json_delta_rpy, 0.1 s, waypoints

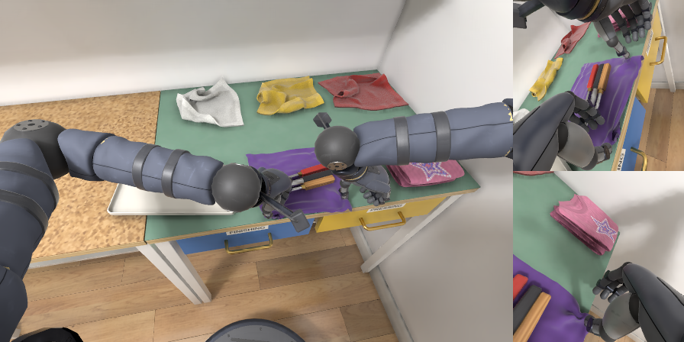R 467 -200 848, 1 -1 -100, 29 -96 1, 35, tips 15 22 124, 21 71 126, 4 72 125, -12 71 122, -28 74 109. L 416 -11 843, 1 0 -100, -87 50 -1, 30, tips 15 -24 124, 21 -69 125, 4 -69 125, -12 -70 122, -28 -72 109. Base. Head 5 52. Camera 125 7 1343, 61 5 -79, 9 -100 0

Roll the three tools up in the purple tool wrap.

{"right": {"position": {"x": 1.2, "y": -2.9, "z": 8.0}, "rotation": {"roll": 0.0, "pitch": 0.0, "yaw": 0.8}, "grip": 0.37, "thumb": {"thumb_x": 0.0, "thumb_y": -0.8, "thumb_z": -0.2}, "index": {"index_x": -0.3, "index_y": -0.5, "index_z": -0.2}, "middle": {"middle_x": 0.0, "middle_y": 0.1, "middle_z": 0.0}, "ring": {"ring_x": -0.9, "ring_y": -0.7, "ring_z": 0.5}, "little": {"little_x": 0.0, "little_y": -0.1, "little_z": -0.3}}, "left": {"position": {"x": 1.2, "y": -0.4, "z": 5.4}, "rotation": {"roll": -0.2, "pitch": -0.1, "yaw": 1.3}, "grip": 0.32, "thumb": {"thumb_x": 0.1, "thumb_y": 0.1, "thumb_z": 0.1}, "index": {"index_x": 0.0, "index_y": 0.1, "index_z": 0.0}, "middle": {"middle_x": 0.0, "middle_y": 0.1, "middle_z": 0.0}, "ring": {"ring_x": 0.1, "ring_y": 0.0, "ring_z": 0.1}, "little": {"little_x": -0.3, "little_y": 0.4, "little_z": 0.0}}, "base": {"forward": -0.6, "left": 0.0, "turn_left": 0.0}, "head": {"pan": -0.6, "tilt": -0.4}}
